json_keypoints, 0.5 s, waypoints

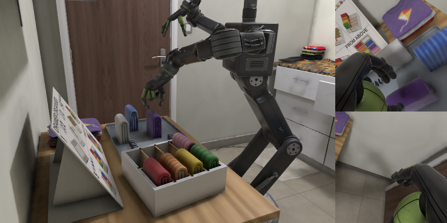R 364 -188 425, 0 0 -100, 100 0 0, 96, tips 15 -12 123, 21 106 124, 4 106 125, -13 107 122, -28 104 102. L 489 221 150, 0 0 -100, -94 -33 0, 44, tips 15 -18 124, 24 -76 125, 6 -76 125, -10 -40 66, -22 -39 60. Base. Camera 507 1311 488, -7 -94 -32, -100 7 0
{"right": {"points": [363.9, -188.0, 544.7, 305.6, -188.0, 424.9, 421.6, -188.1, 424.6], "thumb": [14.9, -12.0, 123.1], "index": [21.1, 105.7, 124.2], "middle": [4.0, 106.3, 125.3], "ring": [-12.5, 106.7, 121.6], "little": [-28.1, 104.4, 102.2]}, "left": {"points": [489.7, 221.0, 270.1, 459.4, 210.2, 150.2, 519.4, 231.2, 150.0], "thumb": [14.6, -17.5, 124.0], "index": [23.7, -75.9, 125.1], "middle": [6.4, -76.2, 125.1], "ring": [-10.0, -40.2, 66.2], "little": [-21.6, -38.7, 59.6]}, "base": [0.0, 0.0, 0.000]}

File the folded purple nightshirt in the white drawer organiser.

{"right": {"points": [363.6, -188.2, 544.7, 305.5, -188.2, 424.8, 421.5, -188.2, 424.7]}, "left": {"points": [488.4, 221.6, 223.7, 455.7, 209.8, 103.4, 523.7, 231.8, 104.0], "thumb": [14.6, -13.5, 124.0], "index": [23.7, -79.9, 125.1], "middle": [6.4, -80.2, 125.1], "ring": [-10.1, -40.3, 65.6], "little": [-20.9, -38.9, 59.1]}}
